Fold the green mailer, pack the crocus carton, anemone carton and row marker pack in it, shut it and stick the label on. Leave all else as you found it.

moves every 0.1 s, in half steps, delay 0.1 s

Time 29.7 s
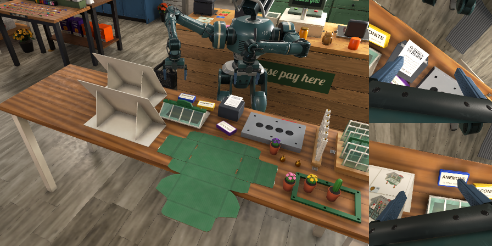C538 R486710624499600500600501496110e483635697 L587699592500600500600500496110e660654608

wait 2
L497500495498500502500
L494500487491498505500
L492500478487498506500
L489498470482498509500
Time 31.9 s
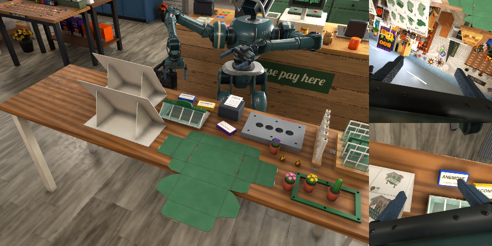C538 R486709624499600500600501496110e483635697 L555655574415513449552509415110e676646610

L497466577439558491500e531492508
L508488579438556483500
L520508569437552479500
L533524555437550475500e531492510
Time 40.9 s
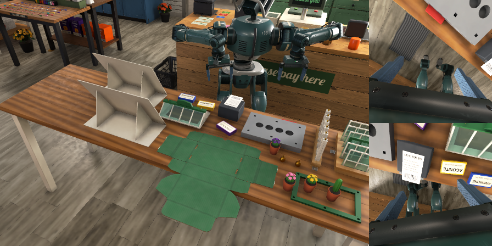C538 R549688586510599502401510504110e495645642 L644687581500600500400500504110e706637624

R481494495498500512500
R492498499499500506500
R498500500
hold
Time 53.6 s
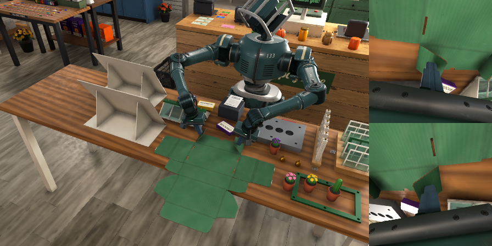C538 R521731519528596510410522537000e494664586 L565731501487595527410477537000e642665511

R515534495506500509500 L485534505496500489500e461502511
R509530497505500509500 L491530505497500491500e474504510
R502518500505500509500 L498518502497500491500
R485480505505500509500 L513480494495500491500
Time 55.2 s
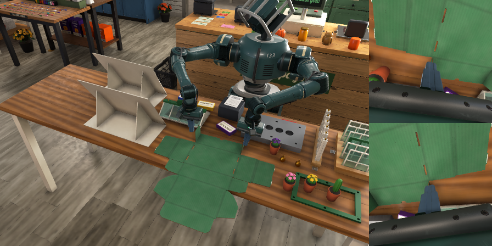C538 R506718510505600493407507537000e493656587 L571718484492600499408493539000e645652511

R417512430471504517500 L511510390466498508500
R417520428471504517500 L511518392466498508500
R419530429469502517500 L509526392466498508500
R425536432469502517500 L506536397468498509500
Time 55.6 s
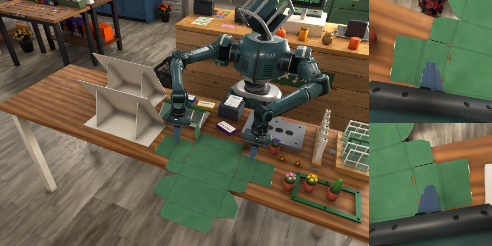C538 R488721495492596472407503538000e495659585 L574720461486596475408497539000e646654511

R436546438471502517500 L501546413468498509500
R451556447475502516500 L496554430470500507500
R469558460484502509500 L493556450483500505500
R483554473 L491554468493500503500
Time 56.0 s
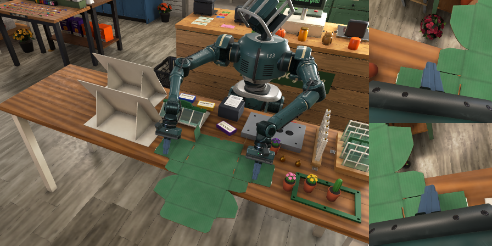C538 R475732482481587454408500538000e499670579 L574732442481587455408500538000e642664510

R493544484 L495544485
R499532494 L499532496
R500518500 L500516500
hold
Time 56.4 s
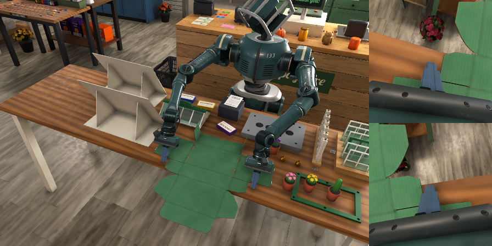C538 R474738480481586453408500538000e503675576 L573739440481587454408500538000e639669511

hold
hold
R519506495 L479502506
R534504492 L461502511
R532502491 L468502511
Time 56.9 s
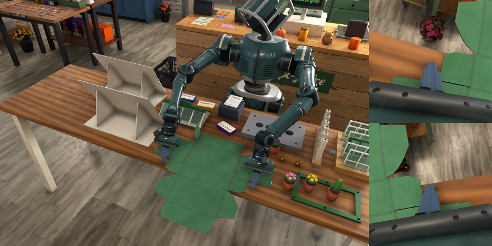C538 R474738480480586454408500539000e503675576 L572739440481586453408500538000e638670512

R515500497 L487500506
R515492495499498496500 L487492506502502502500
R515482495499498494500 L487482506503502505500
R518472493497498493500 L484472507503502507500
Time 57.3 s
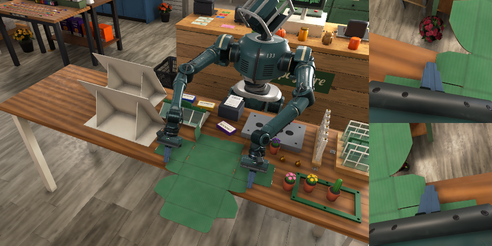C538 R476737479480586454408499539000e503674576 L569738441482587453407501538000e635670512

R522468492497498493500 L482468509503502509500
R526470490497498491500 L478468510504502511500
R528472489496498489500 L474470512504502511500
R531476487496498487500 L471476515504502511500
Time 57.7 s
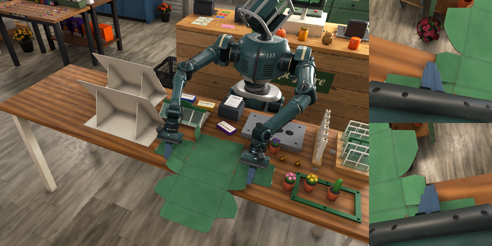C538 R478731479482586453408503539000e502671577 L568732441478586455407497538000e637667512

R528480489496498487500 L473480514506502511500
R500494500496502487500 L502496500506498511500
R467510514498506487500 L535510488506494509500
R458530517499504494500 L542530483
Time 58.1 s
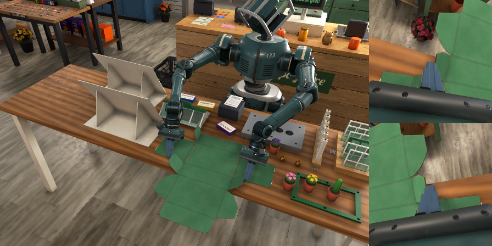C538 R481726478489586450409511539000e501669578 L565727442473586457408489537000e639665511

R474542512498498498500 L528542489502502502500
R489548504498494500500 L511548496500506500500e500518500
R496542501 L505540497500504500500e499516504
R500524500500498500500 L500520500
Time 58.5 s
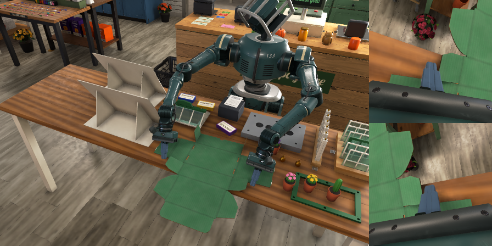C538 R474734480492586450409514539000e500675579 L572735440471586459408486537000e643669510

hold
L500500500
hold
R502500500 L498502500
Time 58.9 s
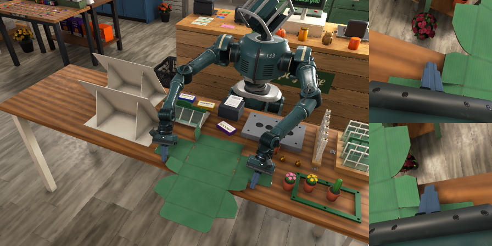C538 R474737480492586450409514538000e501677578 L572738440470586459408486537000e642671510

R515500495 L487500504500502500500
R526498490498500498500 L478498508500502502500
R522492492496500489500 L481494507504500511500
R511484496494500479500 L489486504511500520500
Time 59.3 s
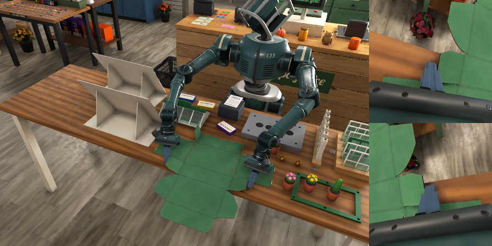C538 R478737479494586449409516538000e501676578 L569738441469586459409485538000e641671511

R513478494491500470500 L489478504515502527500
R516472493489498468500 L484472507517502531500
R520468491491498470500 L480468509515502527500
R522466490494498475500 L478466508514502523500
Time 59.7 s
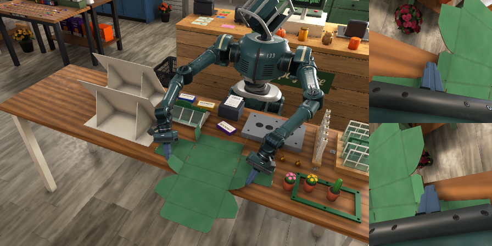C538 R481731477514581443415540536000e502678578 L565732442450581470415461536000e646673510

R524470490495498481500 L474470510511502516500
R524476490497498485500 L474478512508502512500
R529482487 L469484515505500507500
R535488486 L467490514
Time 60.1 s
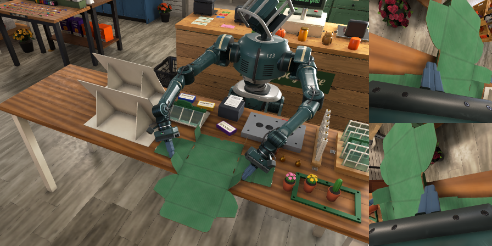C538 R486726475524577441420550533000e503677576 L560727444442578476420451534000e646673510

R539494485504502511500 L463494516494500491500
R539500485506502523500 L458498517487498479500
R542506483505502529500e502472490 L458506517484498475500
R541516485507502530500 L461514515483498473500
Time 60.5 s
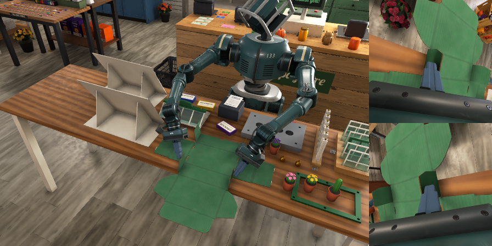C538 R494725472514581443415540535000e503674576 L552726448450581471415460535000e638671511

R537524486507500528500 L465522514484498475500
R531530487508500524500 L469528513487498479500
R522534492507500516500 L478534508493500484500
R513534494504500511500 L485534505494500489500
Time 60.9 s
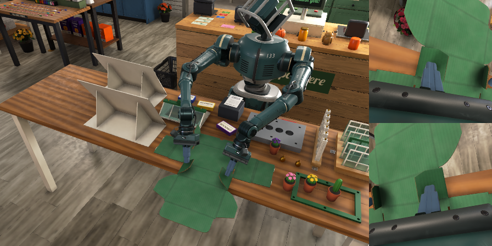C538 R502731469497585448410520538000e509671571 L544732451465585461410480538000e621672519

R509530497503500509500 L491530503495500491500
R502518498503500509500 L498518502495500491500
R485480505505500509500 L515480495495500491500
R472446511503500509500 L528446489497500493500
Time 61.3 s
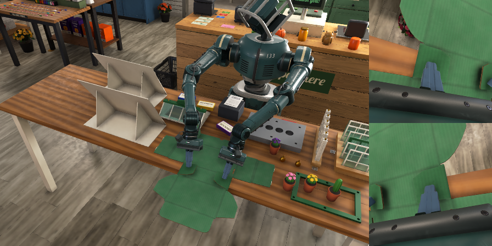C538 R503735468492586450408514538000e511672570 L543736452470586459409487538000e616675522

R478452510 L524452488499500496500
hold
R500502498502500500500 L498500500500500500500
hold
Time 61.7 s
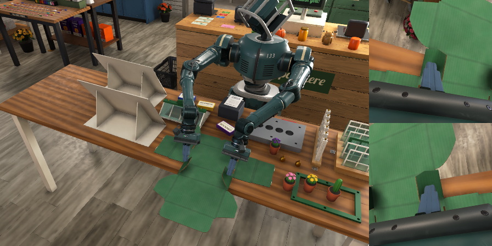C538 R499727470489586450408511538000e508667571 L547728450472586458408490539000e621669519

L500498500
R500500500
hold
L498500502
hold
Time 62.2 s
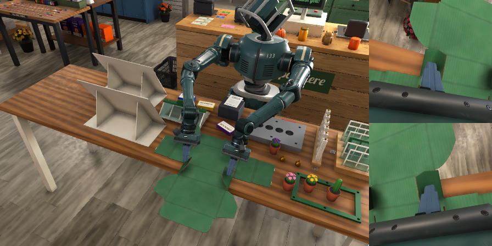C538 R499727470489586451408510538000e509668571 L547728450472586458408490538000e621668519

hold
hold
R484474509505506497500 L506474503506494499540
R470448523509510494540 L508448512511492496540
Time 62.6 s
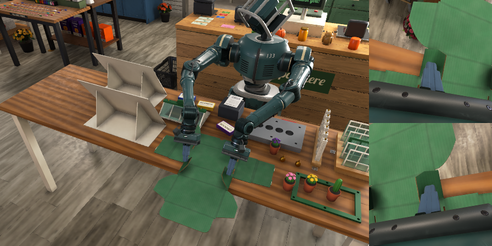C538 R499727470489587451408510539000e509667571 L547728450473587458408489538000e621667519

R476444553511506496500 L501446539511496494540
R493462584512498500500 L490466569510500490540
R503474600512496500500 L483486584510502490540
R510482603514496500500 L476504587510504490540
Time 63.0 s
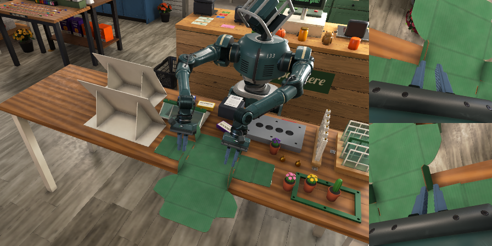C538 R495717481489590458410509543018e501660578 L547719458478590464407491535026e622661518

R525490602514496500500 L477524581510504490540
R537496600514498500500 L479540573510504490540
R548502596514498499500e474472552 L485554550510504490540
R555506589514496499500 L492562525512504490538
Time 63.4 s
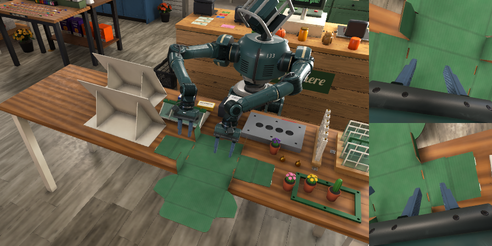C538 R500715502490593466409505541040e490653593 L542723476484594471407496537062e620659520

R555508581514496499500 L499562508512502490500
R548508572514498499500 L500554502510502492500
R542506560514498500500 L500546500505502495500
R534506549512498500500 L500538500
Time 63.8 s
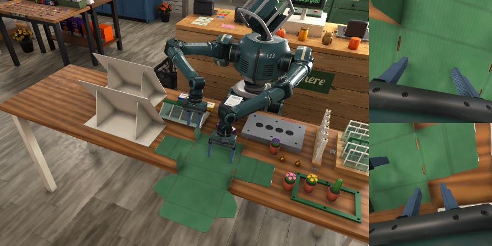C538 R511716520491596475408502540040e487649601 L541735479491597479408500538098e612668524

R520518524508498499500 L500522498
R506534503
R497540491
R498538489
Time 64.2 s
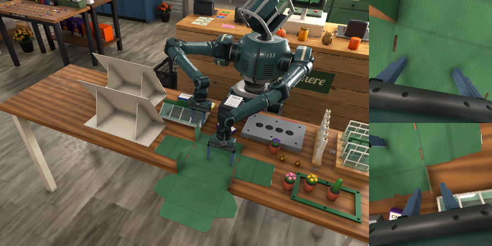C538 R516720526491598481408500539040e487650601 L541739479491597479408500539100e611671526

R499534492
R499528494
R497516493
hold
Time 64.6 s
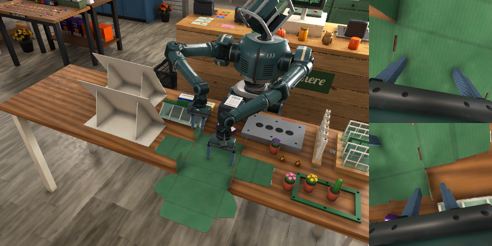C538 R516727525491598481408500539040e487653599 L541739479491597479408500539100e611671526

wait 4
R498502498
hold
hold
hold
R505502495500500498497
R510502492
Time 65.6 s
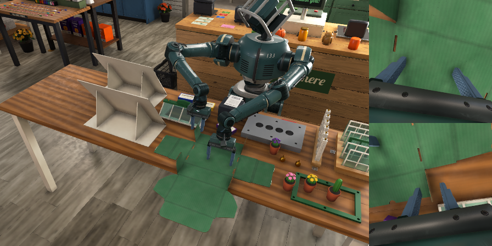C538 R515728524491598481408500539040e487654599 L541739479491597479408500539100e611671526

hold
R501502496500500500497
hold
R498502498500500500497
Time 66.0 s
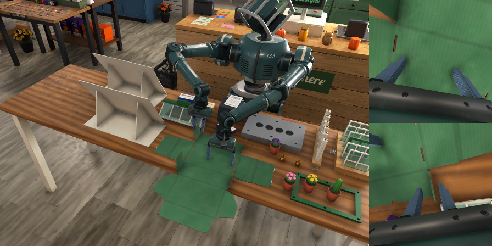C538 R517728523492598481408500539034e487654598 L541739479491597479408500539100e611671526

hold
R498502498500500500497
hold
R500502498502500500497
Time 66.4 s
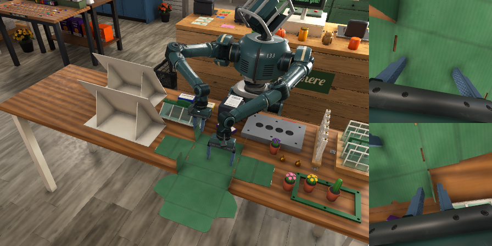C538 R517728523492598480408500539028e487654597 L541739479491597479408500539100e611671526

hold
R498500498500500500497
hold
R498502500500500500497
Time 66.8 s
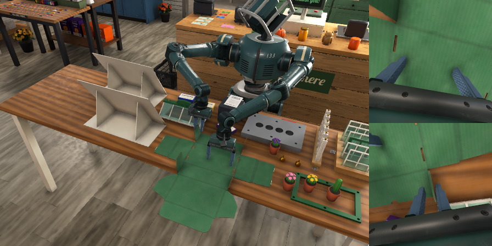C538 R517728523492598481408500539022e488654597 L541739479491597479408500539100e611671526

hold
R500502498500500500497
hold
R498502498500500500497
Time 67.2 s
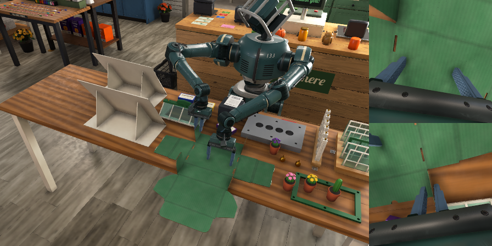C538 R517728523492598480408500539016e488654597 L541739479491597479408500539100e611671526

hold
R498502498500500498497
hold
R500502498500500500497
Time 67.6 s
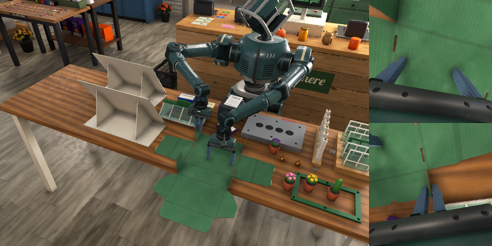C538 R517728523492598480408500539010e487654597 L541739479491597479408500539100e611671526

hold
R498502500502500500497
hold
hold
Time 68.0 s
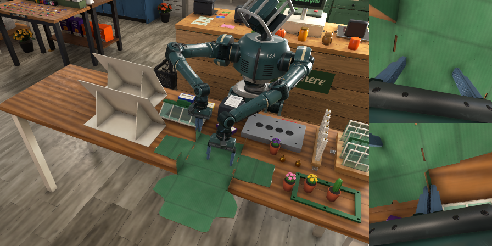C538 R517728523492598481408500539003e488654597 L541739479491597479408500539100e611671526

R495498493e505492493
R492492488504500499500
R490486478504498499507
R489482472504500499500
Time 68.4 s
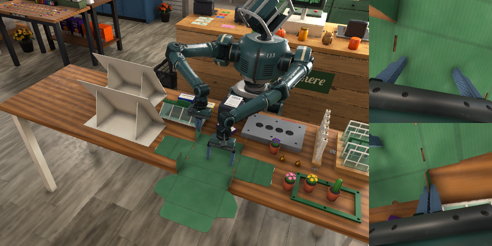C538 R516727522493598483408500539002e488653596 L541739479491597479408500538100e611671526

R488482465502500498507
R487484461502500498500
R485488457502502498500 L504518503
R486490455503502496500
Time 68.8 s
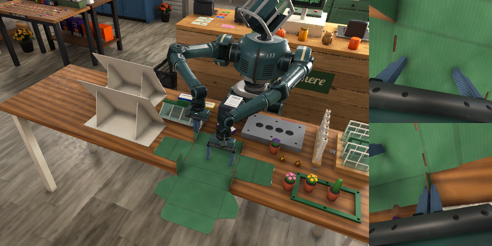C538 R514725517495599488407500538003e491653592 L541738478491597478407500538100e610671526

R485496457503502496507
R485502457503502496500
R485510457504502499500
R487518457504502499500
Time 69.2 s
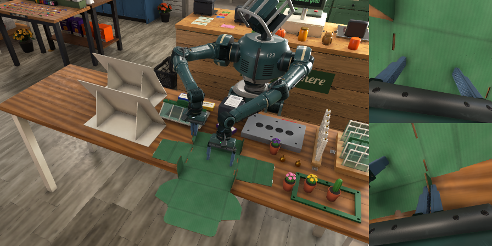C538 R511724510497600494408500538004e496655585 L541738478491597478407500538100e611671526

R487526459503502496500
R488532463505502497500
R489538468505502497500
R493540472504502499500
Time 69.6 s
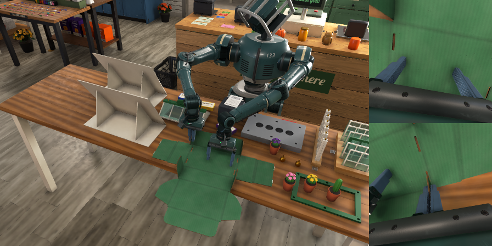C538 R507727502500600499408500538004e504661575 L541739478491597478407500538100e611671526

R494540479504502499500
R497538485504502499500
R501530492
hold
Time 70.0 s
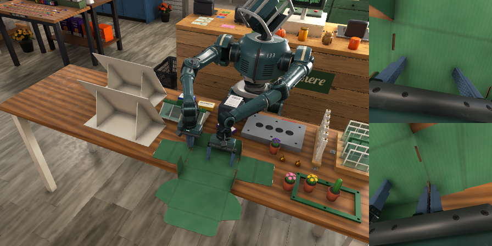C538 R506731498501600502408500539003e509665571 L541739478491597478408500538100e611671526

hold
hold
R499518494498492500500
R497520485496486501500
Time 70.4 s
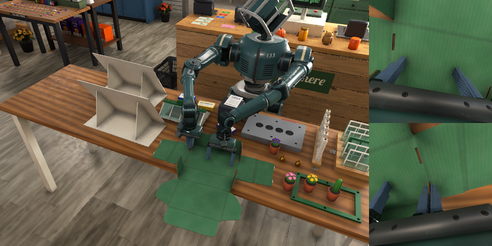C538 R506731497501600502408500538003e510665570 L541739478491597478408500538100e611671526

R495526481496488501500
R493528482
R494524489
hold
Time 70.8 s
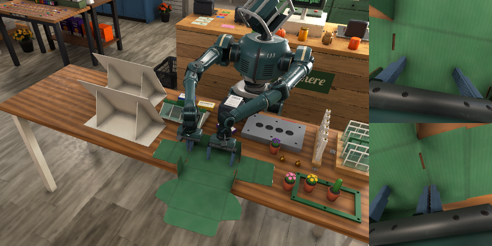C538 R505734495499600501405499533003e514668568 L541739478491597478408500538100e611671526

hold
R498512498
L501512504502502498460
L497484504502502498460
L491448503504508499460
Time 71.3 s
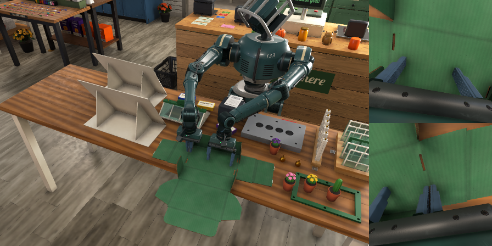C538 R505735494499600501405499532003e514669567 L541738479491597479408500538094e611671526

L486410498505542505460
L485400503508580512460
L483416527505596519460
L477442559502598525500
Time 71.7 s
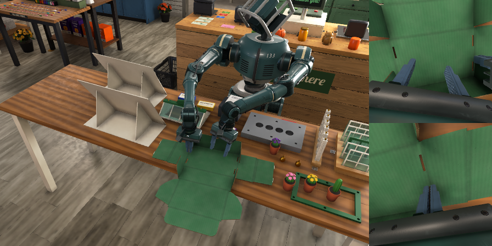C538 R505735494500600500405500532003e514669567 L538719481476597491437492577054e618662521

L476468577497598530500
L477488581492598533500e560512470
L481500572483596538500
L481506560479590539488
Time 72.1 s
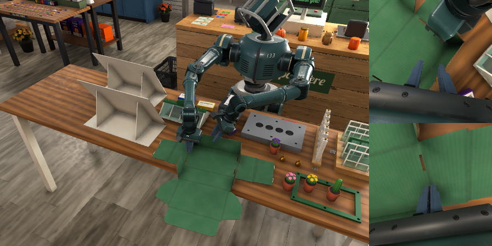C538 R505735494500600500405500532003e514669567 L534714496456589508498490599032e628662515

L473534540487556526500
L459560523496522509500
L457568515
L463572512498500498480
